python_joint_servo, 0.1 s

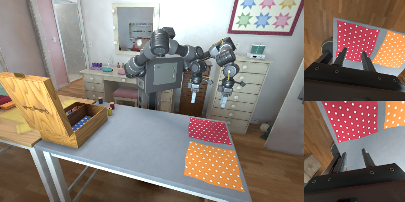R joints 125 -1 -108 99 -66 32 148, 459 8 196, 0 0 -100, 69 -73 0, 45. L joints 122 9 -121 79 -72 36 22, 586 131 197, 0 0 -100, 70 -72 -1, 45. Torso joints 658. Base. Camera 1103 -669 590, -79 45 -42, 48 88 3
right.servo_j([2.185, -0.017, -1.879, 1.723, -1.151, 0.556, 2.576])
right.gripper.move(0.045)
left.servo_j([2.130, 0.150, -2.106, 1.383, -1.252, 0.625, 0.380])
left.gripper.move(0.045)
torso.move(0.658)
base.move(0.000, 0.000, 0.000)

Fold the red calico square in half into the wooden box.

right.servo_j([2.148, -0.035, -1.908, 1.686, -1.140, 0.532, 2.543])
left.servo_j([2.093, 0.144, -2.126, 1.351, -1.233, 0.608, 0.361])
